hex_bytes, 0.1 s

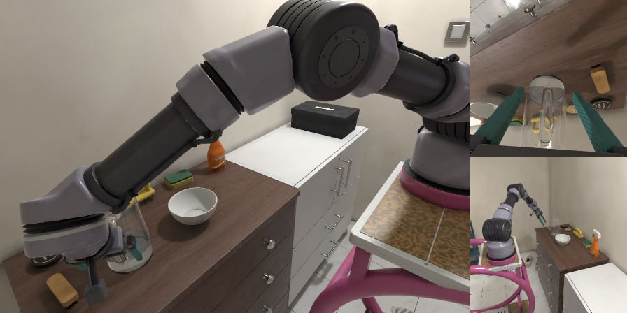R -263 425 385, -15 86 49, -95 0 -30, 80. Camera 1367, -2 45 89, 100 4 0

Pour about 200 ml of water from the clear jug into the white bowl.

7C47FA8B07FF78E7F6000
